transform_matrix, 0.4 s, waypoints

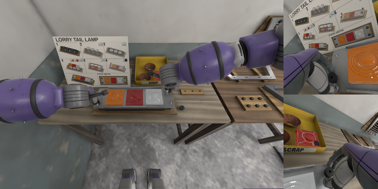R 469 -157 60, 0 0 -100, 76 -65 0, 32, tips 15 23 124, 24 70 125, 6 71 125, -10 40 66. L 388 238 59, 0 -2 -100, -88 -48 1, 33, tips 15 -23 125, 23 -70 125, 6 -71 125, -10 -40 66. Base. Head 0 54. Camera 110 0 514, 58 0 -81, 0 -100 0
right matrix: 0.651 0.759 -0.003 0.469 0.759 -0.651 -0.003 -0.157 -0.005 0.000 -1.000 0.060; gripper: 0.032; thumb: 0.015 0.023 0.124; index: 0.024 0.070 0.125; middle: 0.006 0.071 0.125; ring: -0.010 0.040 0.066
left matrix: 0.483 -0.876 -0.002 0.388 -0.876 -0.483 -0.015 0.238 0.013 0.009 -1.000 0.059; gripper: 0.033; thumb: 0.015 -0.023 0.125; index: 0.023 -0.070 0.125; middle: 0.006 -0.071 0.125; ring: -0.010 -0.040 0.066
base: 0.000 0.000 0.000
head: -0.001 0.948

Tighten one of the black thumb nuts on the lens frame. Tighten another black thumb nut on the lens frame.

right matrix: -0.226 0.974 -0.002 0.469 0.974 0.226 -0.001 -0.158 0.000 -0.002 -1.000 0.060; middle: 0.006 0.072 0.125
left matrix: 0.991 -0.137 -0.003 0.388 -0.137 -0.991 -0.006 0.239 -0.002 0.007 -1.000 0.059; thumb: 0.015 -0.022 0.124; ring: -0.010 -0.040 0.065
head: -0.001 0.946
